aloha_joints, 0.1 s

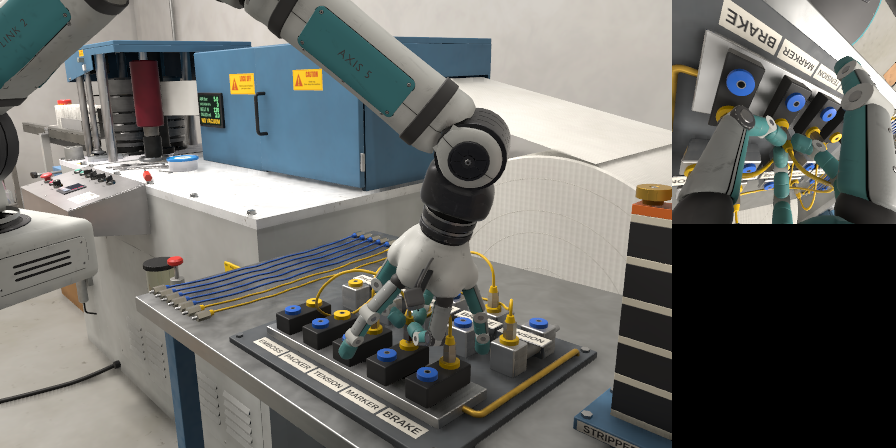R joints 69 46 84 15 67 -123, 315 -489 874, 13 34 -93, 67 66 33, 10, tips 0 -9 129, 89 -29 145, 12 9 133, -12 10 133, -89 -29 146. Torso joints 654. Base. Camera -289 -756 1189, 82 50 -26, 51 -86 -3
[1.199, 0.799, 1.470, 0.263, 1.163, -2.142, 0.07, 0.000, -0.009, 0.129, 0.089, -0.029, 0.145, 0.012, 0.009, 0.133, -0.012, 0.010, 0.133, -0.089, -0.029, 0.146, 0.654, 0.000, 0.000, 0.000]

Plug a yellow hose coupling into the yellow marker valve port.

[1.197, 0.805, 1.474, 0.261, 1.154, -2.142, 0.00, 0.000, -0.005, 0.126, 0.089, -0.029, 0.146, 0.003, 0.004, 0.126, -0.003, 0.004, 0.127, -0.089, -0.029, 0.146, 0.654, 0.000, 0.000, 0.000]
